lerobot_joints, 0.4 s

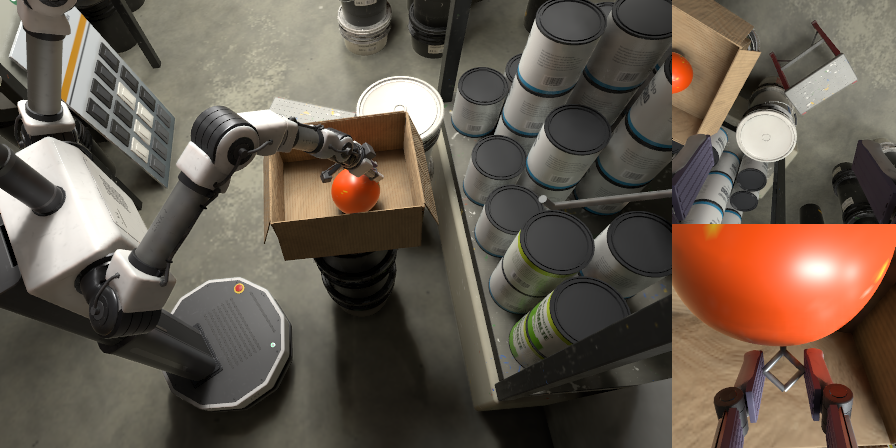R joints 122 -14 83 -9 -12 34, 722 -155 1088, 46 -5 -89, 21 98 5, 29. L joints 151 0 38 0 -112 0, 564 249 1576, 0 0 -100, 0 100 0, 96. Torso joints 826. Camera 350 -704 2125, 17 41 -89, 83 -55 -10
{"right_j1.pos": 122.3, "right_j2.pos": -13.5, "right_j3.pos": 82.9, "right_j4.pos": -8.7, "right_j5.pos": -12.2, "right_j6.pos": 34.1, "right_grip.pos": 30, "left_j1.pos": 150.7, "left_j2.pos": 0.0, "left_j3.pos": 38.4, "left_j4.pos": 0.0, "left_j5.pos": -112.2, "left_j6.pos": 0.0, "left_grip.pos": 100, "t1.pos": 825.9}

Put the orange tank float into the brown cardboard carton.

{"right_j1.pos": 122.0, "right_j2.pos": -13.4, "right_j3.pos": 82.6, "right_j4.pos": -8.9, "right_j5.pos": -12.3, "right_j6.pos": 34.3, "right_grip.pos": 22, "left_j1.pos": 150.6, "left_j2.pos": 0.0, "left_j3.pos": 38.2, "left_j4.pos": 0.0, "left_j5.pos": -112.3, "left_j6.pos": 0.0, "left_grip.pos": 100, "t1.pos": 825.8}
